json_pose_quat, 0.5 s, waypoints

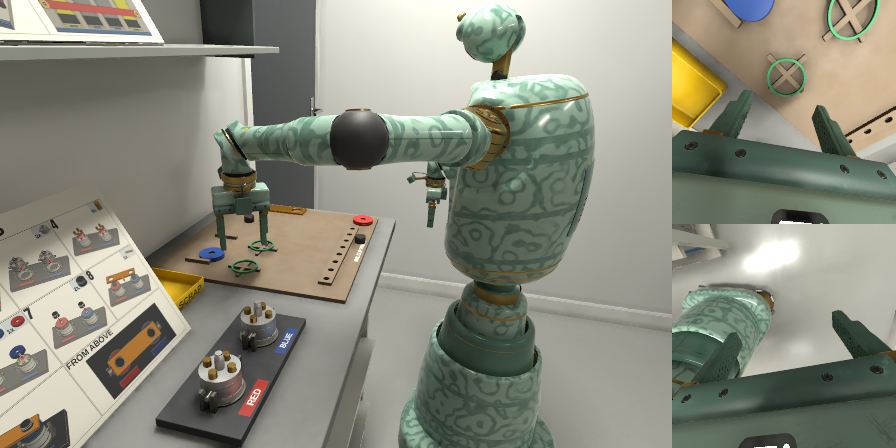R 286 -295 767, 0 0 -100, 28 -96 0, 110. L 473 488 938, -1 0 -100, -66 -75 1, 74. Base. Camera -87 1119 1331, 43 -81 -39, -88 -48 3
{"right": {"position": [0.286, -0.295, 0.767], "rotation": [0.002, 0.990, 0.139, -0.001], "gripper": 0.110}, "left": {"position": [0.473, 0.488, 0.938], "rotation": [0.002, 0.936, -0.353, -0.004], "gripper": 0.074}, "base": [0.000, 0.000, 0.000]}

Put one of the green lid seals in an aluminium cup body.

{"left": {"position": [0.482, 0.477, 0.900], "rotation": [0.004, 0.946, -0.324, -0.002]}}
